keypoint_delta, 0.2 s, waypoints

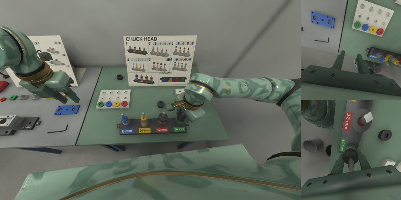R 149 438 193, 0 100 0, -49 0 87, 40. L -312 326 214, 0 100 0, 100 0 6, 37. Base. Camera 542, 0 84 55, 100 0 0

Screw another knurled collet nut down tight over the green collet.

R500500501473499501528499498 L500500500496500499505499499 B500501500
